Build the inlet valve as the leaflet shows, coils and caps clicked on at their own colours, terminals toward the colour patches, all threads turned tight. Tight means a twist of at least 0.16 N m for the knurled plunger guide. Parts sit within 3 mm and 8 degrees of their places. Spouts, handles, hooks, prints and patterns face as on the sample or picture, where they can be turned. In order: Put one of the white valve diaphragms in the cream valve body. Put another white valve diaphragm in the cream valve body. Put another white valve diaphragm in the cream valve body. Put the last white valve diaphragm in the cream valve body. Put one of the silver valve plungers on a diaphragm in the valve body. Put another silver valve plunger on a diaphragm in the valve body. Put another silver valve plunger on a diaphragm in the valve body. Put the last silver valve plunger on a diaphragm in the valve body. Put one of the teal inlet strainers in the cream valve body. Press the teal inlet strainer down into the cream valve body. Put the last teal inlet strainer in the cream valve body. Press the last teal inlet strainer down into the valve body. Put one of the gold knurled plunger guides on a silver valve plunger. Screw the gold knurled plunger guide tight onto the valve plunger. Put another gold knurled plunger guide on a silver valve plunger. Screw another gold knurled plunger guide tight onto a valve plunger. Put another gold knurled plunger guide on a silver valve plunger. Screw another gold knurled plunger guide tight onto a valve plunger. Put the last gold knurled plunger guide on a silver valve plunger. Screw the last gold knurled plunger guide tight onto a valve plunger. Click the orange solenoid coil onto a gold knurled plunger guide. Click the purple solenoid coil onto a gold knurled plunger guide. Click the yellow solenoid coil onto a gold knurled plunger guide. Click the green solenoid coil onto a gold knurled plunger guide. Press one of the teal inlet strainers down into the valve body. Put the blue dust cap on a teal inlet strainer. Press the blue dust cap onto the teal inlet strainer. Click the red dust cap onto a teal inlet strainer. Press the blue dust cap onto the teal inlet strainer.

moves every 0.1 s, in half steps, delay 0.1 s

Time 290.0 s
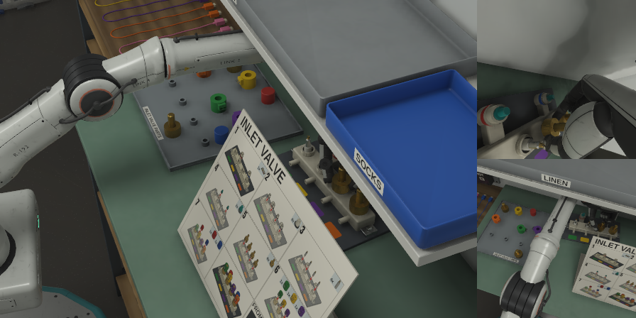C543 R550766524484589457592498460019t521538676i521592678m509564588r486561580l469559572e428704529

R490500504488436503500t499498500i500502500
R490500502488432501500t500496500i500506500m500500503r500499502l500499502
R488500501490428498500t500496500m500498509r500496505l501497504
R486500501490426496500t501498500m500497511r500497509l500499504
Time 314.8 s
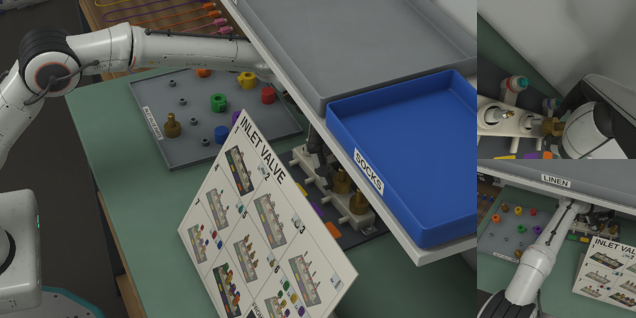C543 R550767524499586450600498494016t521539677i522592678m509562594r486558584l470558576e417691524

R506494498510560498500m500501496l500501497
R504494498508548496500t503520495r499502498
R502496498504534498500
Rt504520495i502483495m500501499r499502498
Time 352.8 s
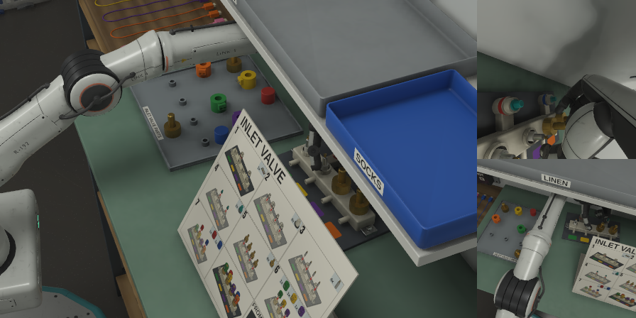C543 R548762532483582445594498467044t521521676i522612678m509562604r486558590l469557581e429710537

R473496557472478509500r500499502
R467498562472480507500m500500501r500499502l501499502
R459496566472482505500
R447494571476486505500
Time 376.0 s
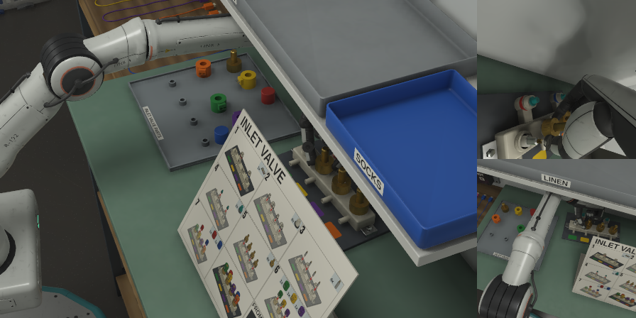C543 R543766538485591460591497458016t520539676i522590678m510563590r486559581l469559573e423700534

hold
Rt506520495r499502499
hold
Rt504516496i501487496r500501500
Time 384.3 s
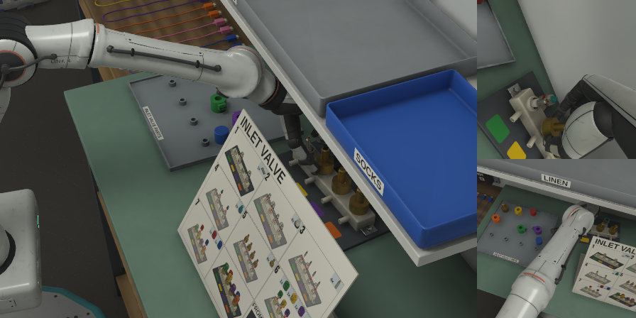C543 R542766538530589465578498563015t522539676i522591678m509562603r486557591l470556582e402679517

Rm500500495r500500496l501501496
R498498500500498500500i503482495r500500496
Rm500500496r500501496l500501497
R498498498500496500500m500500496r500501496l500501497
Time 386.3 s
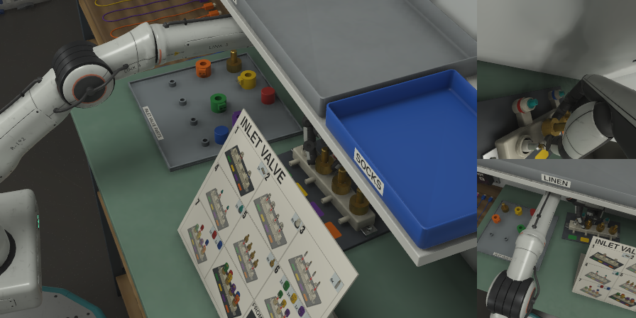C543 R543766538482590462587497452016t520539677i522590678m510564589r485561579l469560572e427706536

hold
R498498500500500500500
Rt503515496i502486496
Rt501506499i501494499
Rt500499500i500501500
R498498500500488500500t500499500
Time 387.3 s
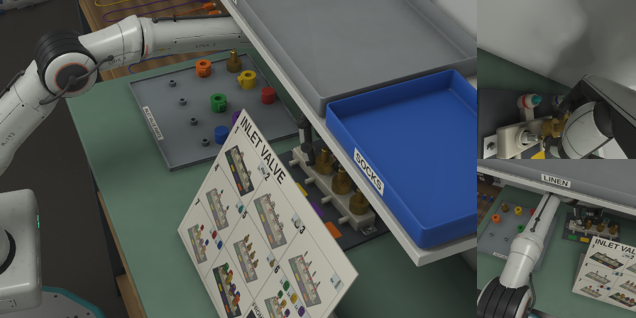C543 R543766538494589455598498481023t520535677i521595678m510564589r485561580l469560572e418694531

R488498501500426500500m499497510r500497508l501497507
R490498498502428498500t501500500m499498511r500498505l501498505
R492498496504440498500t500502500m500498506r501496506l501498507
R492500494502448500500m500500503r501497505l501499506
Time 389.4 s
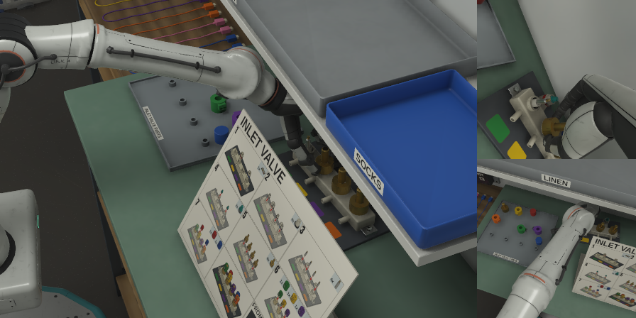C543 R542766538530589465579498561017t521539676i522592678m509562601r486557590l470556581e402679517

R502498502500542500500t502518496m500500496r500501496l501501497
R504498502500546500500m500500496r500501496l500501497
R504498502500550500500m500500496r500501496l500501497
R506498502500562498500m500500496r499501496l500501497
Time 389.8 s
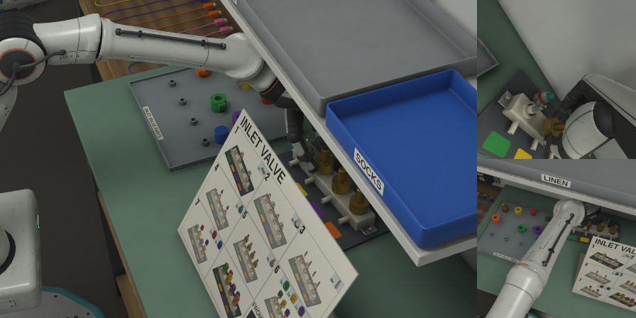C543 R542766538515590458595498531016t521539676i521592678m509562595r486558584l470558576e407683522

R508498500500572498500m500501496r499501497l500501497
R508498500500570498500
R508498498498566500500m500502498r500502498
R506498498498560500500
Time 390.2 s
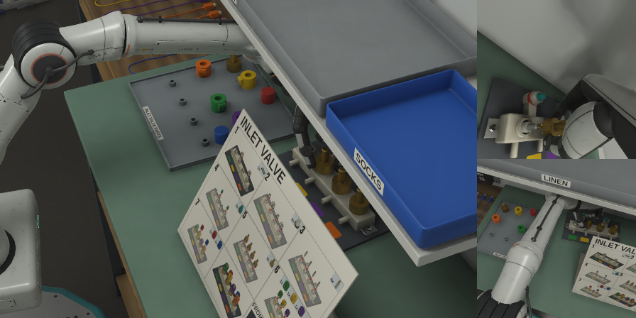C543 R543766538497590457599497486017t521539676i521592678m509563590r486559581l469559573e416691529

R504498498498550500500
R502498498498532500500
R500498500498512500500
hold
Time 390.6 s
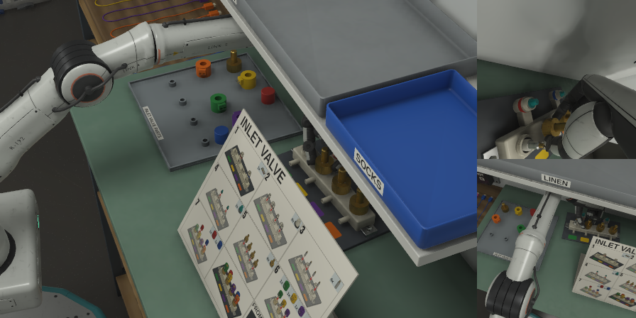C543 R543766538482591462588498452018t520538677i521591678m509564589r486560580l469559573e427706536

hold
Rt503513497i502488497
Rt501504499i501497499
R498496500500486500500t500499500i500501500
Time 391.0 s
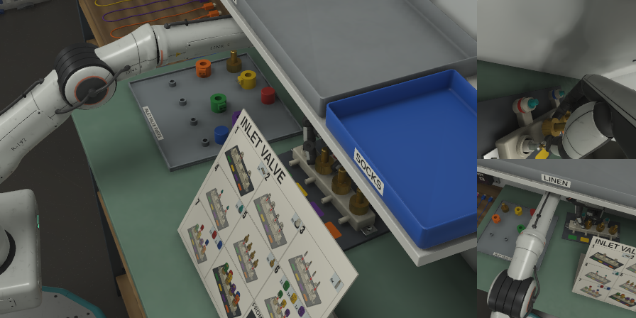C543 R543766538481590461587497451018t520538677i521592678m509564589r486560580l469559573e428707536

R496498500500466500500t500499500i500501500
R492496498498450500500t500499500i500502500
R490498498500440500500t500498500i500503500
R490498500500432498500t500496500i500504500
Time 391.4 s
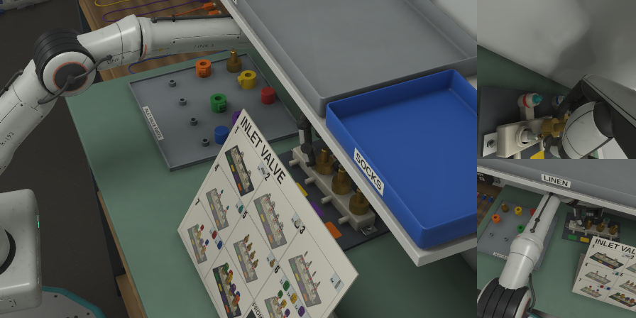C543 R543766538494589455599498484022t520536677i522595678m509564589r486560580l469559573e417693530

R490498498500426498500t501498500i500504500m500498506r500497504l500498505
R490498498502430500500m500497510r500497509l500498504
R492498496502442500500m500498511r500500507l501496505
R492498496502450498500m500500503r500500504l501499506
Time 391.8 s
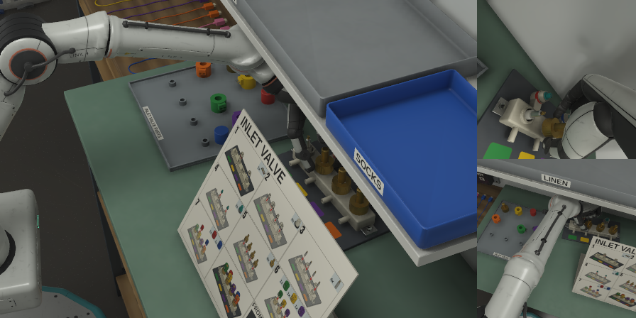C543 R542766538515589456596499529025t521534677i522599678m509561597r486557586l469557577e408683524

R492498496502454498500m500500503r500500503l501499505
R494498494502460500500m500500503r500500503l500501504
R498498494502468500500r500500503l500500503
R498498496502482500500m500500503r500500503
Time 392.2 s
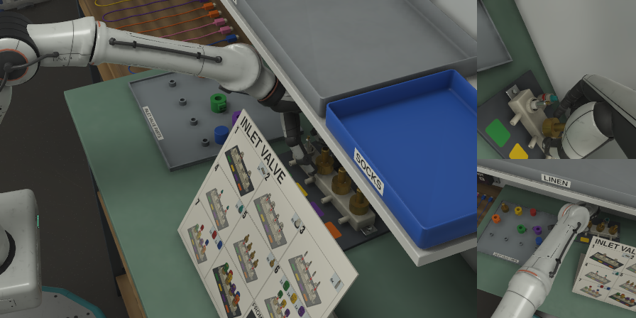C543 R542766538529588463579499561025t521534677i522599678m509561603r486558591l469556584e402679517

Rm499501503l501500501
Rr500499502
R500498498502500500500
hold
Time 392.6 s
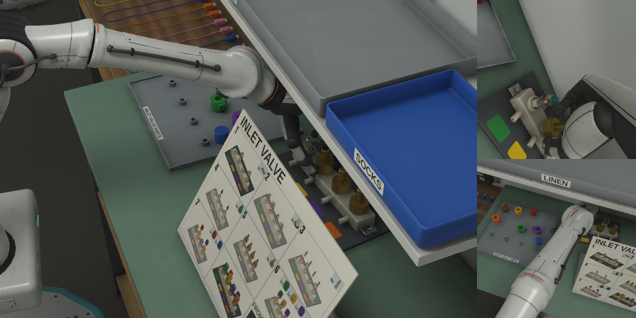C543 R542766538530588465578498563025t521534677i522599678m509561605r486557594l470556585e402679517

hold
Rt500503500i499497500
Rt500505500i499495500
Ri500495500
Rt500504500i500494500
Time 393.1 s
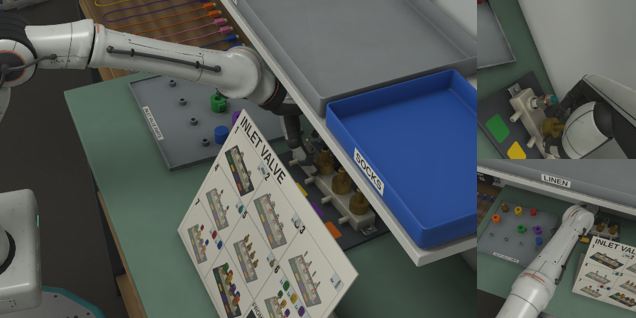C543 R542766538531589465578498563020t521538677i521596678m508562605r486557594l470556585e402679516

Rt500499500i500494500m500500501
Ri500494500
Rt501501500i500498500
Rt501509499i501492498m500500499r500501498l500500499
Rt501516496i502486495m500500496r500500496l500500496
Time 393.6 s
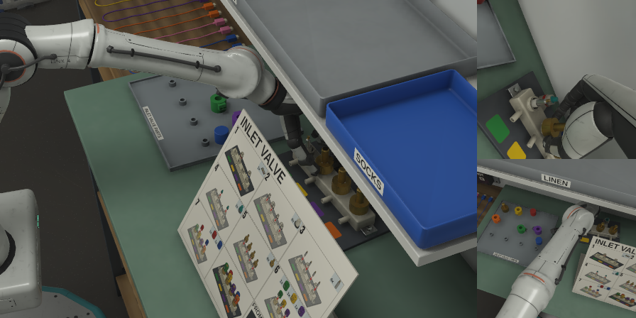C543 R542766538531589465578498563018t521537677i522592679m509561605r486557594l470556585e402679517

Rt502520495i503481494m500500495r500500496l501500496
Rm500500495r500500496l501501496
Rm500500496r500500496l501501496
R498498500500498500500m500500496r500500496
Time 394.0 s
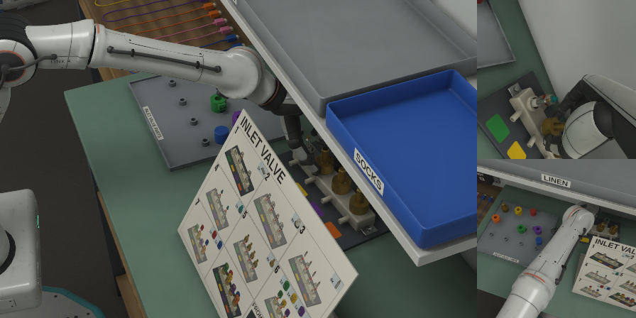C543 R542766538530589465578498563015t521540676i522590678m509562600r486557589l470556580e402679516

R498498500500496500500m500500496r499501496l500501497
R498498500500500500500m500500496r499501496l500501497
R498500500502514500500m500500496r500501496l500501497
R500500502502526500500m500500496r500501497l500501497
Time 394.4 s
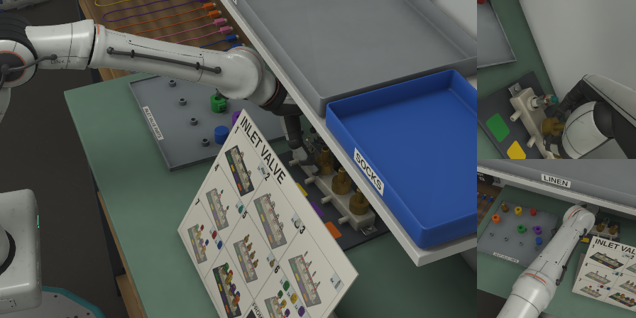C543 R542766538531589465577498563015t521540677i522590678m509562594r486557584l470558576e402679516

R500500502500536502500
R502498502500544502500m500502498r499502498l500501498
R504498502500546500500
R504498502500552498500
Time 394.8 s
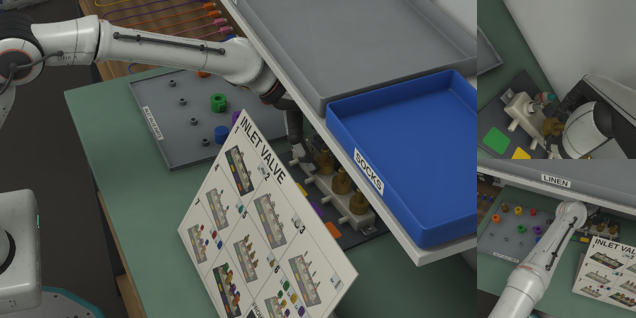C543 R542766538520589460591498542015t520540676i522590678m509562590r486559581l469559573e405681520

R504498502500562498500m500501499r500502499
R506498500500570500500
R506498500500572500500
R506498500498570500500
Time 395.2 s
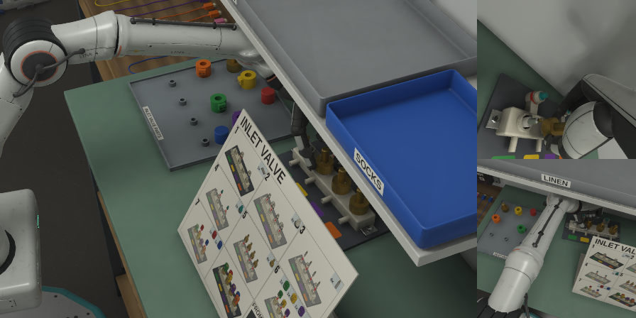C543 R543766538501590457600498498016t520540677i522590678m509564589r486561579l469559572e413688527

R504498498498558500500
R504498498498544500500
R502498500498526500500
R500498500498510500500t505520495
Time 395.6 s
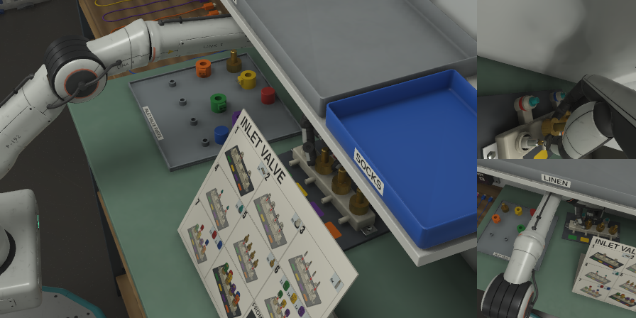C543 R543766538483591461590497455016t520539677i522590678m509564589r486561579l469559572e426704535

R498498500
hold
Rt504517496i502485496
R498498500500502500500t502507499i501494499
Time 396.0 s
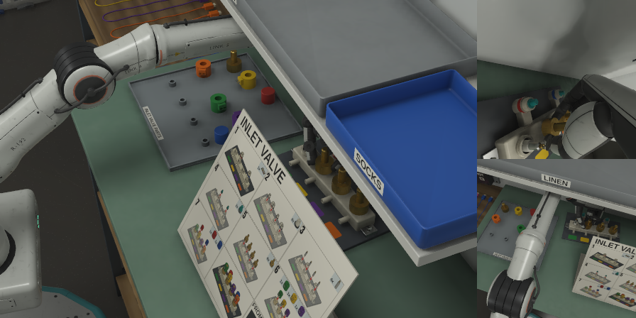C543 R543766538482590461587497452016t520539677i522590678m509564589r486561579l469559572e427707536

Rt500499500i500501500
R498498500500488500500t500499500
R496498500500468500500t500498500i500501500
R494498500500452500500t500498500i500502500
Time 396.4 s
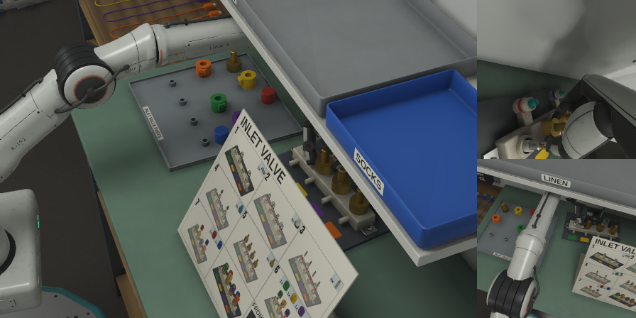C543 R543766538482590460589497454019t520538677i522592678m509564589r486561579l469559572e426705536

R492498500498442500500t500496500i500505500m500500501r500500501l500500501
R490498500500434500500t501496500i500506500m500499507r500499502l500499502
R490498498502428500500i499504500m500499508r500497509l501497507
R490498496502428498500t501500500m500500508r500498506l502496507
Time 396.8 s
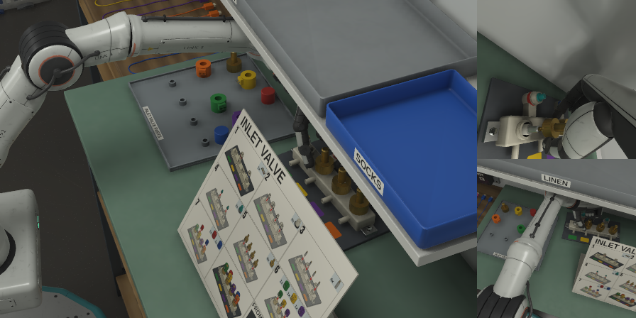C543 R543766538499589454600498495025t520533677i522597678m509564591r486561580l468559573e414690529

R490498496502438498500t500501500m500500504r500496506l501498507
R492498496502448498500m500500503r500498505l501500505
R494498496502452498500t500501500m500500503l500501504
R496496494502460500500m500500503r500500503l500500503
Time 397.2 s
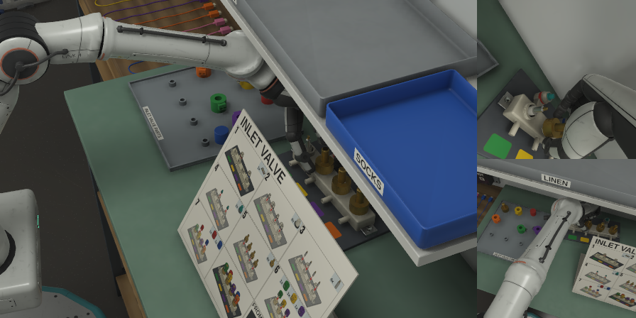C543 R542767538520588458591499542026t521533677i522599678m509563599r486556590l470556582e405681521

R496496494502466500500m500500503r500501502
R498498496502478500500m500500503r500501502
hold
R498498498502500500500m499499502
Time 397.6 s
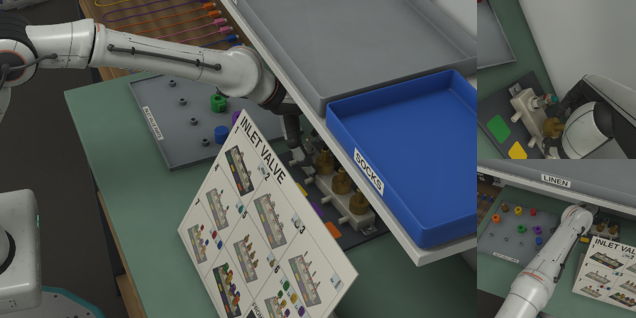C543 R542766538530588464578499563025t521534677i522599678m509563603r486557593l469556585e402679517

R498498498m499499502
Rm500499502
Rt500503500i500497500
Rt500506500i500494500m500500501
